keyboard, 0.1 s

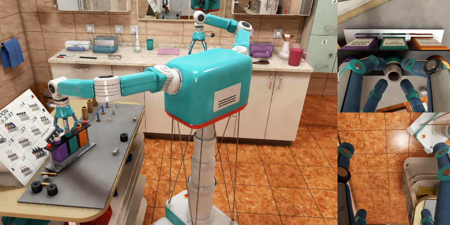R 191 548 1894, 0 100 0, -78 0 -63, 126, tips 0 -73 123, 72 0 123, 0 72 123, -72 0 123. L -463 707 1173, 0 100 0, -30 0 95, 31, tips 0 23 123, 22 0 123, 0 -22 123, -23 0 123. Base. Camera 868, 0 47 88, 100 0 0

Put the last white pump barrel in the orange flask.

L> r3 w1 z2
